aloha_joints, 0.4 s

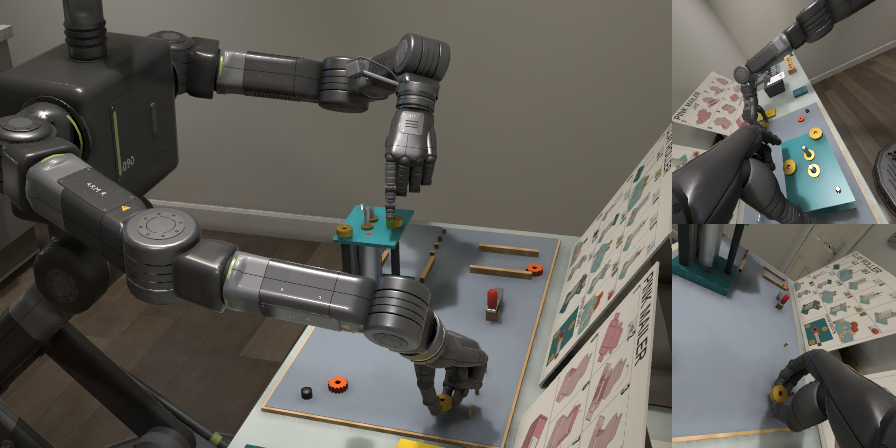R joints 84 28 -84 33 119 -66 -70, 661 -255 37, 0 0 -100, 42 91 0, 17, tips 15 30 124, 24 64 125, 6 61 125, -10 43 56, -22 42 51. L joints 81 22 -56 79 94 -84 -22, 516 21 197, -15 -3 -99, -22 98 0, 71, tips 16 12 123, 15 -105 124, 6 -43 74, -10 -40 66, -21 -39 60. Torso joints 252. Base. Camera 895 -1253 821, -31 84 -45, 94 32 -6
[1.416, 0.381, -0.984, 1.370, 1.642, -1.471, -0.380, 0.74, 0.016, 0.012, 0.123, 0.015, -0.105, 0.124, 0.006, -0.043, 0.074, -0.010, -0.040, 0.066, -0.021, -0.039, 0.060, 1.459, 0.489, -1.465, 0.569, 2.077, -1.156, -1.228, 0.18, 0.015, 0.030, 0.124, 0.024, 0.064, 0.125, 0.006, 0.061, 0.125, -0.010, 0.043, 0.056, -0.022, 0.042, 0.051, 0.252, 0.000, 0.000, 0.000]

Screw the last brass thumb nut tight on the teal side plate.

[1.377, 0.469, -0.958, 1.463, 1.629, -1.410, -0.058, 0.74, 0.015, 0.012, 0.124, 0.016, -0.105, 0.124, 0.006, -0.043, 0.075, -0.010, -0.040, 0.066, -0.021, -0.039, 0.059, 1.597, 0.627, -1.579, 1.031, 2.052, -1.082, -0.920, 0.03, 0.016, 0.042, 0.121, 0.023, 0.058, 0.124, 0.006, 0.056, 0.123, -0.010, 0.044, 0.055, -0.021, 0.041, 0.051, 0.250, 0.000, 0.000, 0.000]
